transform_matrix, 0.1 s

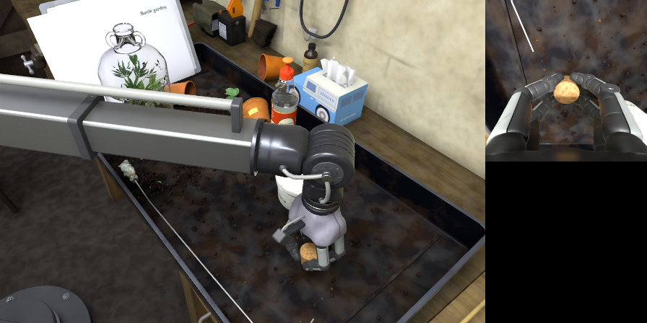R 19 -932 84, 0 0 -100, 66 75 0, 8, tips 19 -10 145, 18 14 146, -18 11 145, -18 -12 146. Camera -392 -889 696, 71 14 -69, 18 -98 -1
matrix: -0.748 0.664 0.001 0.019 0.664 0.748 -0.001 -0.932 -0.001 0.000 -1.000 0.084; gripper: 0.008; thumb: 0.019 -0.010 0.145; index: 0.018 0.014 0.146; middle: -0.018 0.011 0.145; ring: -0.018 -0.012 0.146

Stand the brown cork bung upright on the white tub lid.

matrix: -0.748 0.664 0.002 0.019 0.664 0.748 -0.001 -0.932 -0.002 0.000 -1.000 0.112; gripper: 0.000; thumb: 0.018 -0.006 0.143; index: 0.018 0.004 0.142; middle: -0.018 0.004 0.142; ring: -0.018 -0.002 0.141
